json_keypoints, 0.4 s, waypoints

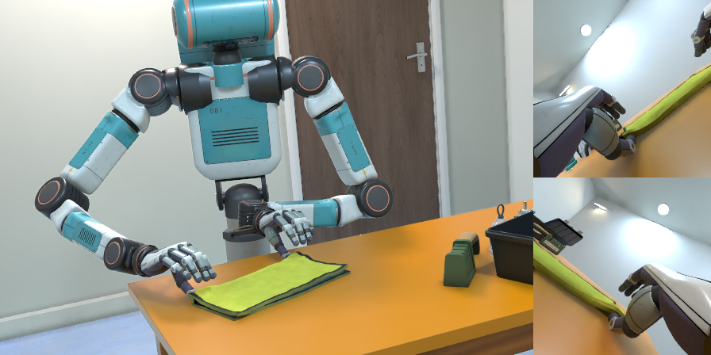R 564 -78 33, 56 57 -60, 42 43 80, 44, tips 16 21 121, 21 80 123, 4 80 122, -13 81 119, -28 82 106. L 395 106 33, 72 35 -60, -54 -26 -80, 44, tips 16 -21 121, 21 -80 123, 4 -80 123, -12 -81 120, -28 -82 106. Camera 1951 49 507, -98 1 -20, 3 99 -10
{"right": {"points": [496.4, -146.3, 104.9, 550.6, -92.2, 7.1, 577.8, -64.8, 58.4], "thumb": [15.6, 20.8, 121.2], "index": [20.7, 80.0, 122.8], "middle": [4.3, 80.1, 122.4], "ring": [-12.7, 80.5, 119.4], "little": [-27.9, 81.9, 106.4]}, "left": {"points": [308.7, 63.9, 104.7, 377.9, 97.1, 7.1, 412.5, 114.1, 58.5], "thumb": [15.6, -20.9, 121.3], "index": [20.9, -80.1, 122.6], "middle": [4.0, -80.1, 122.7], "ring": [-12.3, -81.0, 119.9], "little": [-27.8, -81.9, 106.4]}}

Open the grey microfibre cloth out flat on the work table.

{"right": {"points": [493.8, -148.2, 105.4, 544.7, -97.3, 1.6, 578.2, -63.7, 64.2], "thumb": [14.1, 6.0, 121.3], "index": [20.6, 79.9, 122.8], "middle": [4.4, 80.2, 122.3], "ring": [-12.8, 80.9, 119.4], "little": [-27.7, 82.2, 106.4]}, "left": {"points": [306.2, 62.2, 104.9, 371.2, 93.9, 1.1, 414.1, 114.6, 64.8], "thumb": [14.7, -6.0, 121.4], "index": [20.8, -80.1, 122.5], "middle": [4.1, -80.9, 122.8], "ring": [-12.2, -81.1, 119.9], "little": [-28.0, -82.2, 106.5]}}
